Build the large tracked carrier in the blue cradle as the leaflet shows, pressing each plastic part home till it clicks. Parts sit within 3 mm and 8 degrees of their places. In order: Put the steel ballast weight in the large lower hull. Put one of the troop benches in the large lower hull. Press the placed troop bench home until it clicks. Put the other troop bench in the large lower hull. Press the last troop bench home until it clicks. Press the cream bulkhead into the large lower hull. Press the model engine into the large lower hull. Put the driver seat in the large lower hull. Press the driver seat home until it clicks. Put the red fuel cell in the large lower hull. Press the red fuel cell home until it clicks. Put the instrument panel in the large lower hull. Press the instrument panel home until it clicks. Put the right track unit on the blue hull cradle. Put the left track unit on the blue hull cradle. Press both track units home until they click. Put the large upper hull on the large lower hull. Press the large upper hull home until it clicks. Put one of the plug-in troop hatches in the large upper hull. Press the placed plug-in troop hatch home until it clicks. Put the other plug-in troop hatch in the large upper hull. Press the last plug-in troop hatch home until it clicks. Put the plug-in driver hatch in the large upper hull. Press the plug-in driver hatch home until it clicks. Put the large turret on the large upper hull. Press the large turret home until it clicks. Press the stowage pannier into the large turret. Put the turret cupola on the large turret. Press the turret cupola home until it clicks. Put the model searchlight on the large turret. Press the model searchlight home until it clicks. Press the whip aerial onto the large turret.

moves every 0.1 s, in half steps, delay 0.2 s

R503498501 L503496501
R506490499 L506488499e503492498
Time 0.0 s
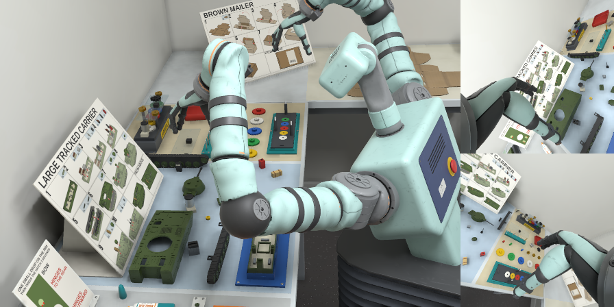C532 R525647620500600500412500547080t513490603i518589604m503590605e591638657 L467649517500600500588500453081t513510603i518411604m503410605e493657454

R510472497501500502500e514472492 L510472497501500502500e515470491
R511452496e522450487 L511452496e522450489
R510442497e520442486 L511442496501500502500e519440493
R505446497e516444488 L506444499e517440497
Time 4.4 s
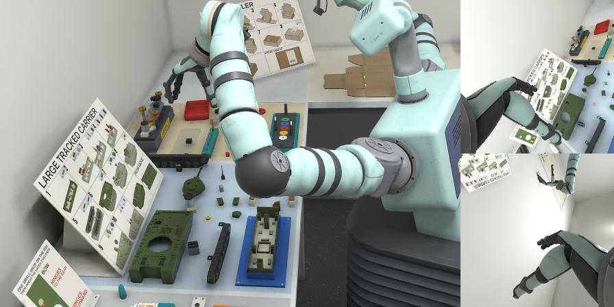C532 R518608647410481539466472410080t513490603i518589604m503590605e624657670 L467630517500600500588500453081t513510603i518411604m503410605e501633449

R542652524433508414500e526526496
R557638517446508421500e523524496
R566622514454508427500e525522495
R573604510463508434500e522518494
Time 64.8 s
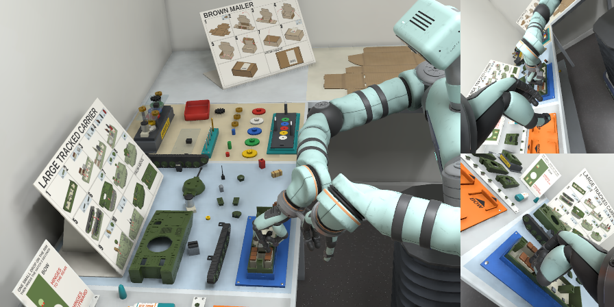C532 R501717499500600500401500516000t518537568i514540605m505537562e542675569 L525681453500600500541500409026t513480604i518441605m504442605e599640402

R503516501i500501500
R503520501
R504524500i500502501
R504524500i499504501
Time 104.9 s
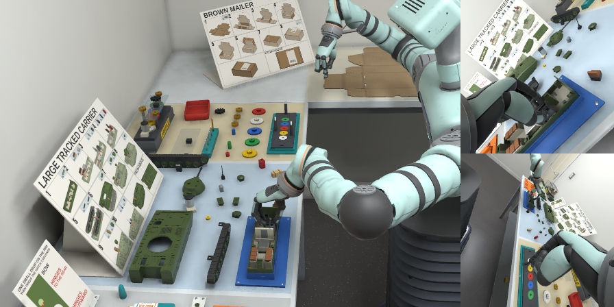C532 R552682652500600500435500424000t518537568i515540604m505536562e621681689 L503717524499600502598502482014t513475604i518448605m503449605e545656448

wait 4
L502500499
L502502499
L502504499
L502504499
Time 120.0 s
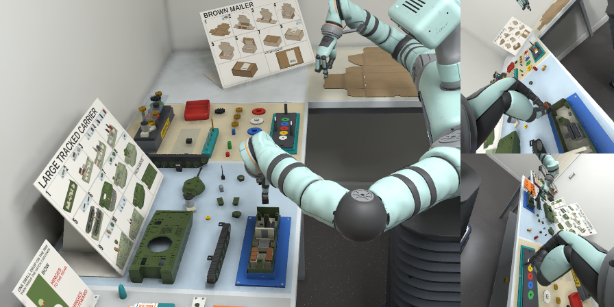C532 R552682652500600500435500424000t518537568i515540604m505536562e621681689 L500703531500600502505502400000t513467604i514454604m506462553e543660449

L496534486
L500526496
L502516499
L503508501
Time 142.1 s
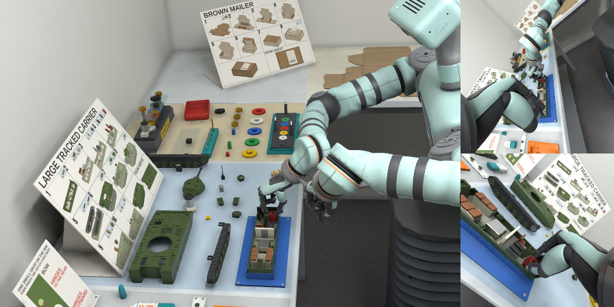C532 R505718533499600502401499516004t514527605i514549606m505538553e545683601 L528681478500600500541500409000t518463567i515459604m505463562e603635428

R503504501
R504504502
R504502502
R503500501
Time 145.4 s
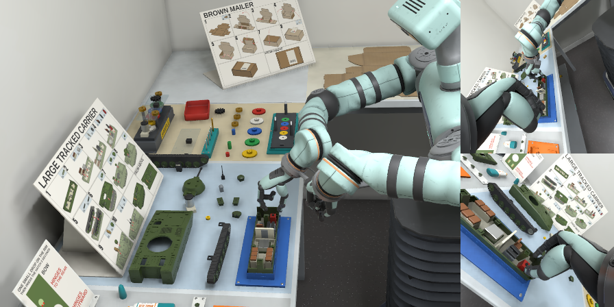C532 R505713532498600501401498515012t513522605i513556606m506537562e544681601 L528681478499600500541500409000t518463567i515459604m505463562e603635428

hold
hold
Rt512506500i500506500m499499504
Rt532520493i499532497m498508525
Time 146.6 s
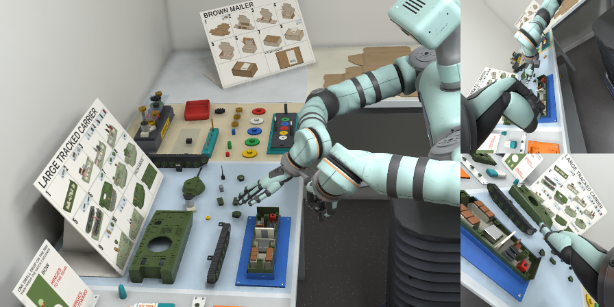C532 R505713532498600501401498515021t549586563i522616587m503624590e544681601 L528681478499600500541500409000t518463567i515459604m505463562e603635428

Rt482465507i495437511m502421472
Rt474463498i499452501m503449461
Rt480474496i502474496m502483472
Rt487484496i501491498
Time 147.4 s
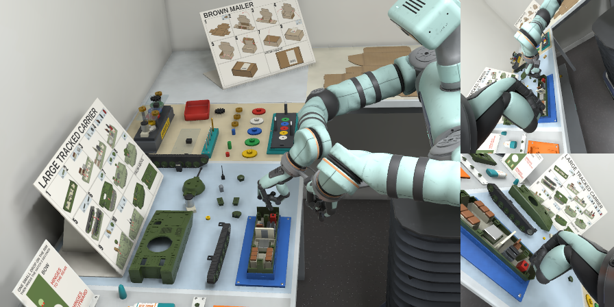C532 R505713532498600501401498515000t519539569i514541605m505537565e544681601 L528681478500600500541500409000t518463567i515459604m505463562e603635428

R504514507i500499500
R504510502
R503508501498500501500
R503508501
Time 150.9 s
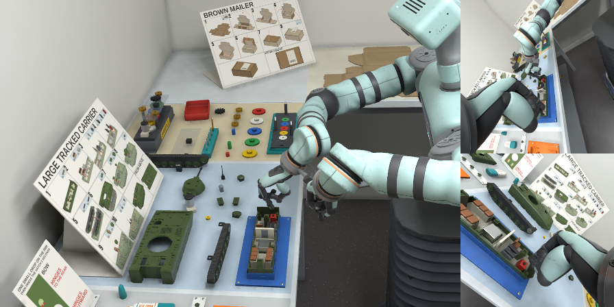C532 R505713533500600500401500515000t517537568i514540604m505536563e544681602 L528681478499600500541500409000t518463567i515459604m505463562e603635428

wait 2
Lt500500502i500498501
Lt499502515i498486504
Lt497516532i497469503
Lt496535534i498459499
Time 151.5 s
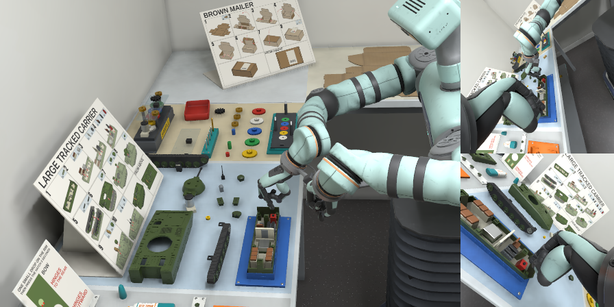C532 R505713533500600500401500515000t517537568i514540605m505536563e544681602 L528681478499600500541500409000t518463568i515459604m505463562e603635428

Lt496544521i500465496
Lt498532507
Lt499518499
Lt500507498
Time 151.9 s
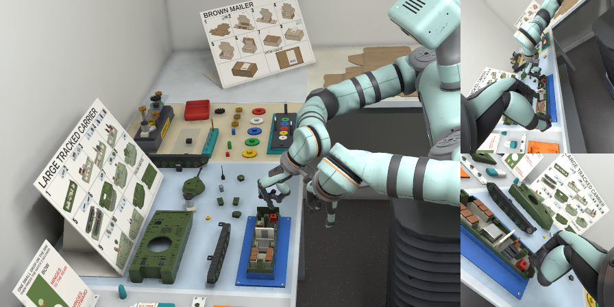C532 R505713533500600500401500515000t517537568i514540605m505536563e544681602 L528681478499600500541500409038t514492605i512419606m505463562e603635428

hold
hold
hold
R503482505
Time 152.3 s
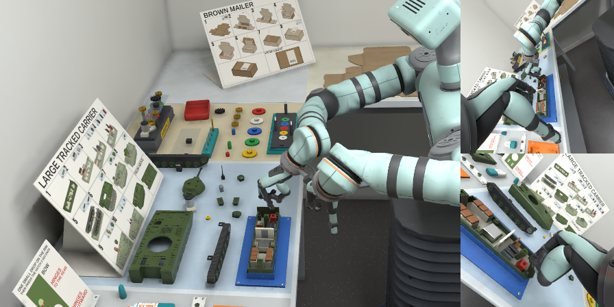C532 R505713533500600500401500515000t517537568i514540605m505536563e544681602 L528681478499600500541500409060t513510603i513411604m505463562e603635428

R507468512500498500500
R515464533500492500500
R522466557500486500500
R531470579500482500500
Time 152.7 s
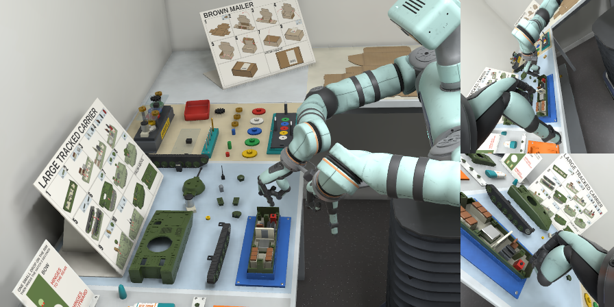C532 R505710534500600500401500514000t517537568i514540605m505536563e543680603 L528681478499600500541500409060t513510603i513411604m505463562e603635428

R538474591500478500500
R538476596500476500500
R538478596502478499500e522514601
R540478595502478499500e529516597
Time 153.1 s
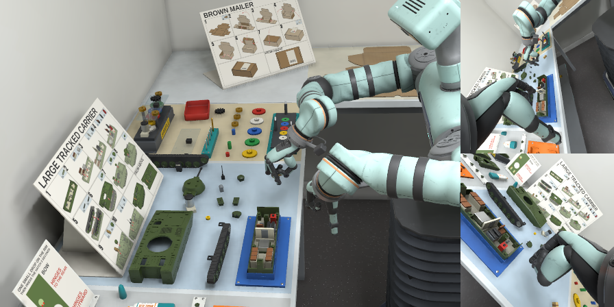C532 R511704550499600499400499501000t517537568i514540605m505536563e543679622 L528681478499600500541501409060t513510603i513411604m505463562e603635428

R540478595501476497500e538516596
R538476596501476497500e547514595
R539476598502476499500e557514592
R539478598502476499500e564514588
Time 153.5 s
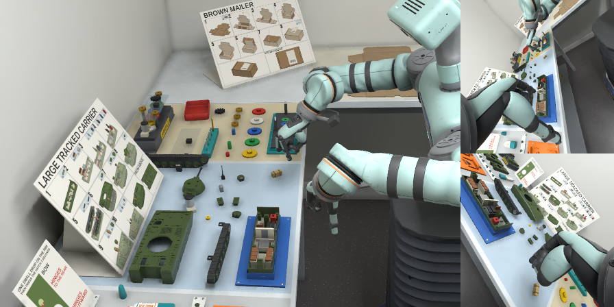C532 R519699570499600499401499483000t517537568i514540605m505536563e550682644 L528681478500600500541501409060t513510603i513411604m505463562e603635428

R538478596502476499500e571514584
R538478596502476499500e578514577
R538476596502478499500e585514568
R538476596501478497500e588514562
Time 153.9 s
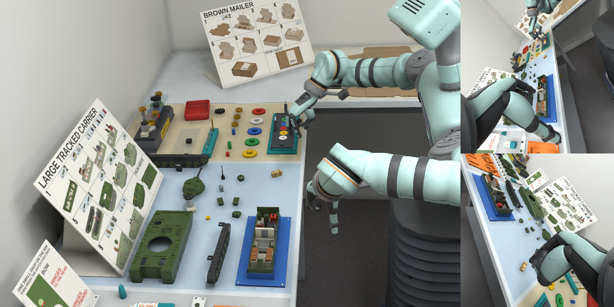C532 R526695588499600499405499468000t517537568i514540605m505536563e564686664 L528681478499600500541501409060t513510603i513411604m505463562e603635428

R538478596501476497500e587514553
R538478596502476499500e587516544
R538478596502476499500e583514534
R538476596502476499500e576512527
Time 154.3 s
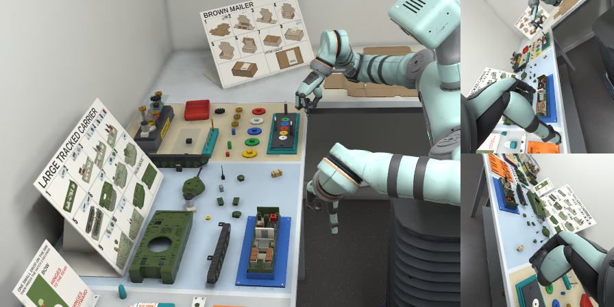C532 R535691609500600499412500452000t517537568i514540605m505536563e583689678 L528681478499600500541501409060t513510603i513411604m505463562e603635428

R538476596500476500500e568508520
R537478590502478499500e559504516
R533480583502480499500e547498512
R527482570502484499500
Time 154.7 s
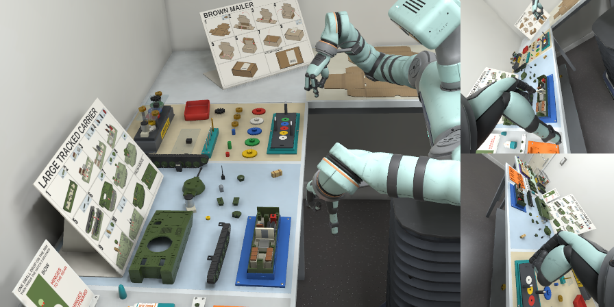C532 R544686632499600499424499435000t517537568i514540605m505536563e600692684 L528681478499600500541501409060t513510603i513411604m505463562e603635428

R524486556502486499500
R517488541502490499500
R512492528502494499500
R507494517502496499500
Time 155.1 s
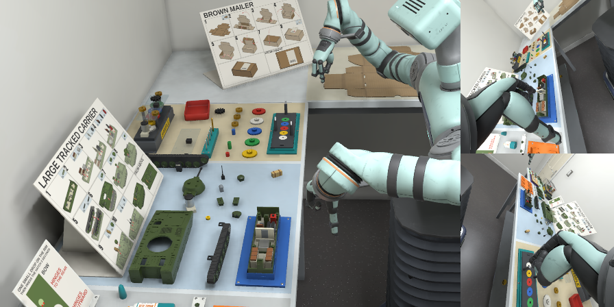C532 R549683646499600499432499426000t517537568i514540605m505536563e609691686 L528681478499600500541500409060t513510603i513411604m505463562e603635428

R505496509500498500500
hold
R503498501
hold
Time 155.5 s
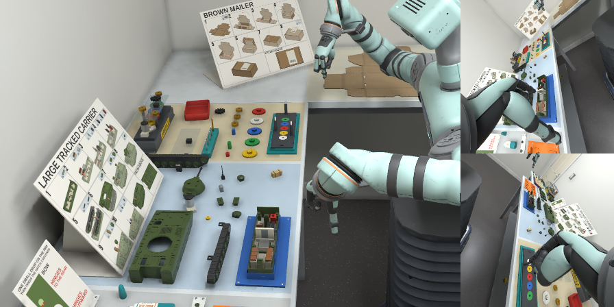C532 R551681652500600500436500423000t517537568i514540605m505536563e612690687 L528681478499600500541500409060t513510603i513411604m505463562e603635428

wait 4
R501498497
hold
hold
hold
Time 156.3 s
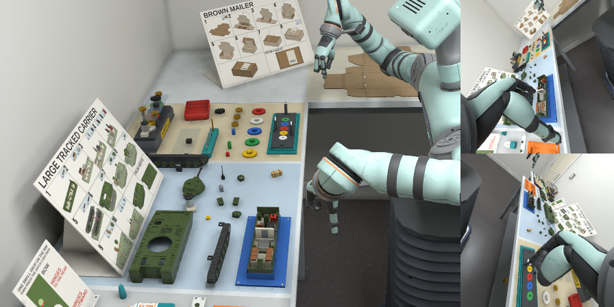C532 R551682652500600500436500423000t517537568i514540605m505536563e612690687 L528681478499600500541500409060t513510603i513411604m505463562e603635428

hold
B501499498
B503493488
R503498501 B508483472
B512474456
B515467444
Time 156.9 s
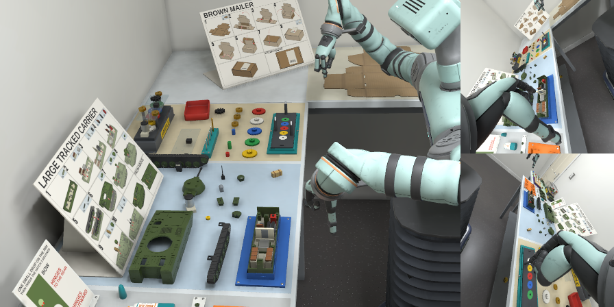C532 R552681653500600500435500424000t517537568i514540605m505536563e613690688 L527681480499600501540501408060t513510603i513411604m505463562e601635430

B517462437
B517461436
B516464440
B513470449
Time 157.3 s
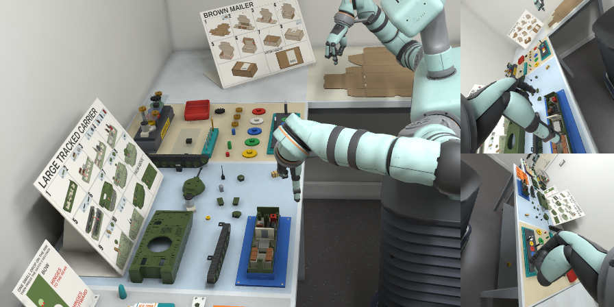C532 R565682681500600500424500435000t517537568i514540605m505536563e631690704 L512681514500600500524500403060t513510603i513411604m505463562e577635452

B510478462
B506488479
hold
hold
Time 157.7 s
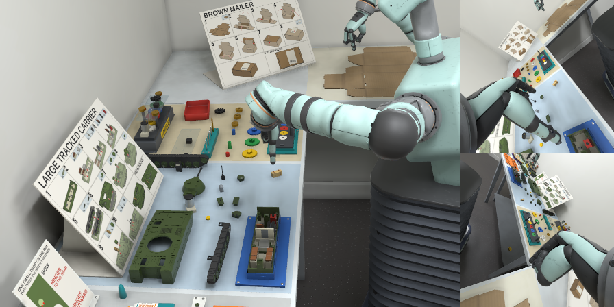C532 R583682705499600499414499448000t517537568i514540605m505536563e652690717 L505681549499600500509500400060t513510603i513411604m505463562e560635476

hold
hold
hold
hold
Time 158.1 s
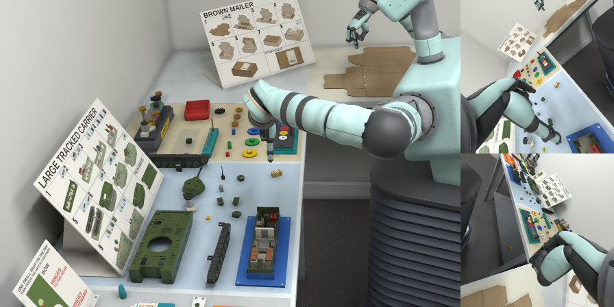C532 R584681705500600500414500449000t517537568i514540605m505536563e653690718 L504681550500600501508501400060t513510603i513411604m505463562e558635478

hold
hold
hold
hold
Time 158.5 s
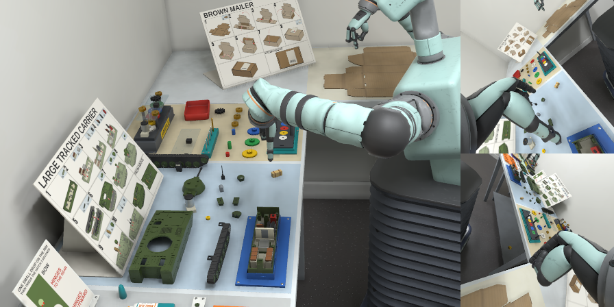C532 R584682706500600500414500449000t517537568i514540605m505536563e653690718 L504681551500600500508500400060t513510603i513411604m505463562e558635478

hold
hold
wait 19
L494500506500496500500
L485504514501490502500t500492502i500508502
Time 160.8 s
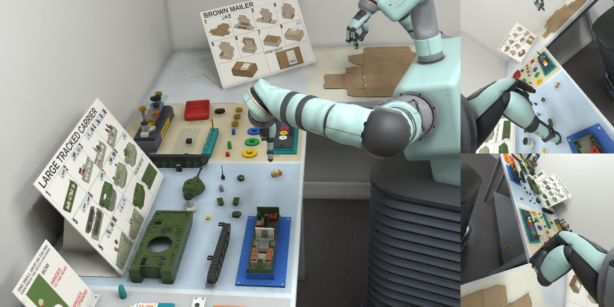C532 R584682706500600500414500449000t517537568i514540605m505536563e653690718 L504681550500600500508500400060t513510603i513411604m505463562e558635478

L475510524499484503500t500487502i500513502
L466512532499478503500t500484501i500516501
L456514540499472503500t500488500i500512500
L451516543499470503500t500491500i500510500
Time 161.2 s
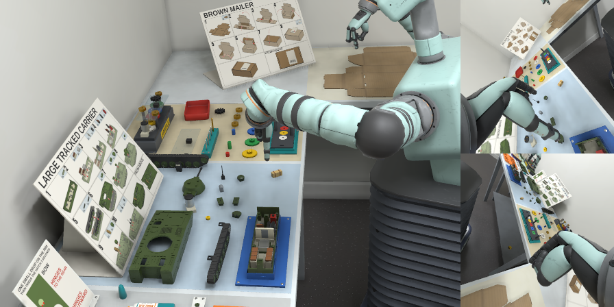C532 R584681706500600500414500449000t517537568i514540605m505536563e653690718 L501683553499600500515500401051t513504605i513418605m505463562e554636479

L448518545500468504500t500489500i500512500
L449520547500468504500t500495500i500504500
L449518547500468504500t501478496i502520496m500500498
L449518547499468505500t500499500i500504500m501500500
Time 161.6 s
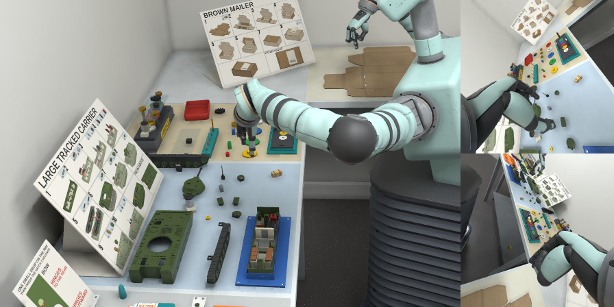C532 R584682706500600500414500449000t517537568i514540605m505536563e653690718 L490687563498600499536500407029t513490605i513433606m505463562e542640483

L449518547498468504500t500498500m500500501
L449518547499466503500m500500501
L449518547499466505500
L449516547499468505500
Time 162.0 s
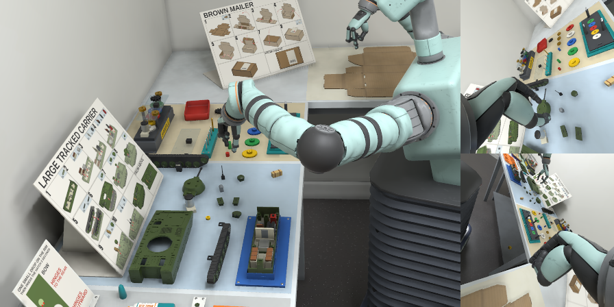C532 R584682706500600500414500449000t517537568i514540605m505536563e653690718 L478692573497600497557499418016t513481604i513442605m505464562e528649491

L448518545498468504500e451524562
L448518545498468504500
L449518547498468504500
L449518547498468504500
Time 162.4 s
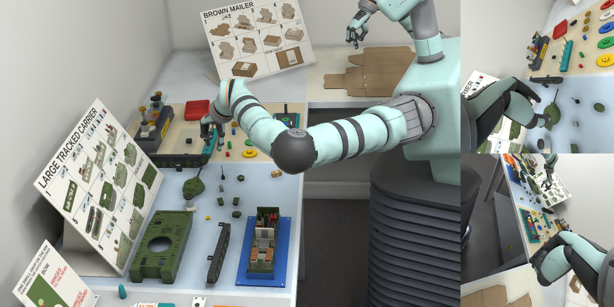C532 R584681706500600500414500449000t517537568i514540605m505536563e653690718 L466696584496600495576499435017t513482604i513440606m505463562e517656503

L449518547498468504500
L448518545498468504500
L448518545498468504500
L448520545497468502500
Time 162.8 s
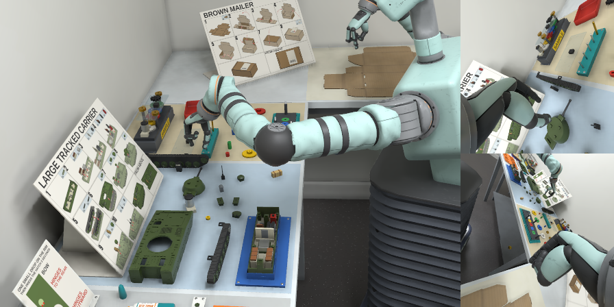C532 R584682706500600500414500449000t517537568i514540605m505536563e653690718 L455701594497600492589499454017t513482604i513440606m505463562e508660519

L451524543497470502500
L457530537498472504500
L469536526498480504500
L480540514498488504500
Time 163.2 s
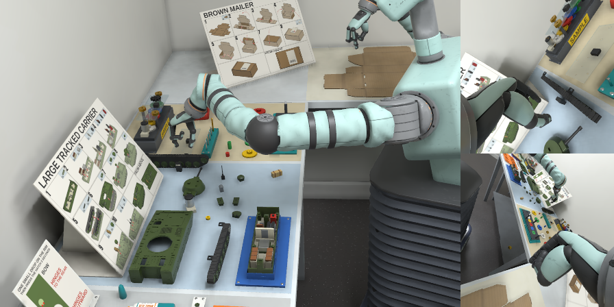C532 R584682706500600500414500449000t517537568i514540605m505536563e653690718 L443707604499599489597499477017t513482604i513440606m505463562e504664538

L491534505
L500524500
L503514498
L502508496
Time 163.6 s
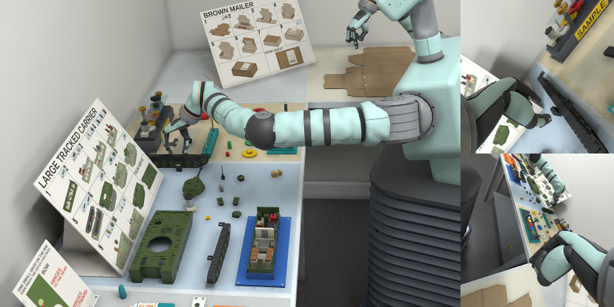C532 R584682706500600500414500449000t517537568i514540605m505536563e653690718 L438715609498599488599500487017t513482604i513440606m505463562e504669548

hold
hold
hold
hold
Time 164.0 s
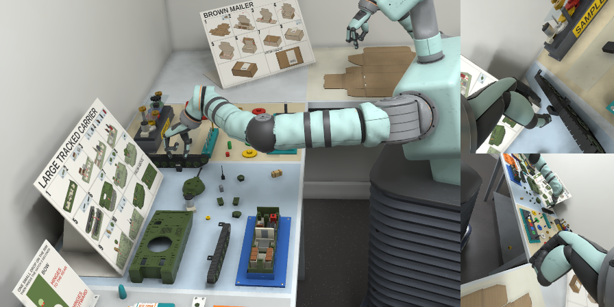C532 R584682706500600500414500449000t517537568i514540605m505536563e653690718 L438718609498599488599500487017t513482604i513440606m505463562e504670548

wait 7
L501506497
L500514496
L500516496
L501516497502500499500
L501514497
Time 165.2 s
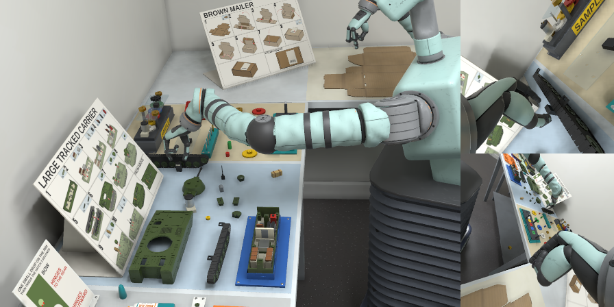C532 R584682706500600500414500449000t517537568i514540605m505536563e653690718 L438720608498599488599500487017t513482604i513440606m505463562e504671548

L502510496
L503508498
L502504499
hold
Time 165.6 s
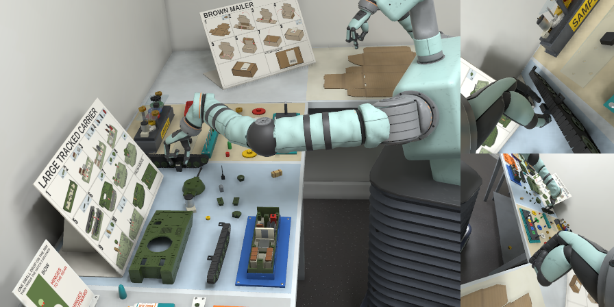C532 R584682706500600500414500449000t517537568i514540605m505536563e653690718 L438723608498599488599500487017t513482604i513440606m505463562e504673548

hold
Lt500497500i500504500
Lt500495500i500506500
Lt500495500i500506500
Lt500495500i500506500
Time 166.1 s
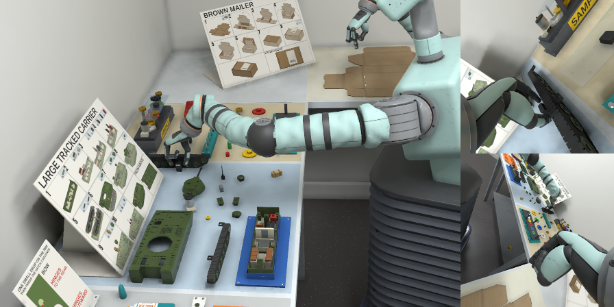C532 R584682706500600500414500449000t517537568i514540605m505536563e653690718 L438724608498599488599500487017t513481604i513441606m505463562e504673548

Lt499496500i500506500
Lt499496500i500506500
Lt500496500i501507500
Lt501497499i501505498
